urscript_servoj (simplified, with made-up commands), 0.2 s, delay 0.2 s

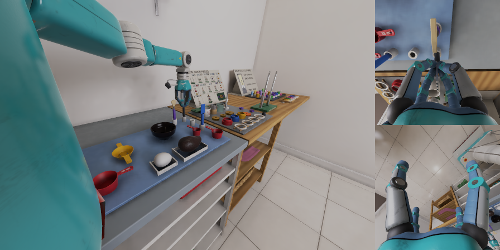R joints 88 87 -62 104 -70 103 130, 411 -388 351, 0 0 -100, 1 100 0, 126, tips 0 -73 123, 72 0 123, 0 72 123, -72 0 123. L joints 60 58 -45 35 -105 87 119, 543 588 106, 1 0 -100, -69 72 -1, 3, tips 0 8 124, 11 0 123, 0 -9 124, -8 0 125. Torso joints 426. Base. Head 50 25. Camera 136 70 291, 58 69 -42, 76 -64 0
right: servoj([1.5299, 1.5259, -1.0820, 1.8234, -1.2296, 1.8031, 2.2764])
right: rq_move(0)
right: set_thumb([0.000, -0.073, 0.123])
right: set_index([0.072, 0.000, 0.123])
right: set_middle([0.000, 0.072, 0.123])
right: set_ring([-0.072, 0.000, 0.123])
left: servoj([1.0507, 1.0132, -0.7810, 0.6128, -1.8306, 1.5230, 2.0853])
left: rq_move(248)
left: set_thumb([0.000, 0.008, 0.124])
left: set_index([0.011, 0.000, 0.123])
left: set_middle([0.000, -0.009, 0.124])
left: set_ring([-0.008, 0.000, 0.125])
set_torso([0.426])
set_base([0.000, 0.000, 0.0000])
set_head([0.8701, 0.4366])

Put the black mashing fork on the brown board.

right: servoj([1.5305, 1.5267, -1.0815, 1.8254, -1.2289, 1.8032, 2.2778])
left: servoj([1.0666, 1.0783, -0.7717, 0.6940, -1.8136, 1.5889, 2.1227])
left: rq_move(255)
left: set_thumb([0.000, -0.005, 0.117])
left: set_index([-0.006, 0.000, 0.114])
left: set_middle([0.000, 0.007, 0.114])
left: set_ring([0.009, 0.000, 0.113])
set_base([0.000, 0.000, 0.0002])
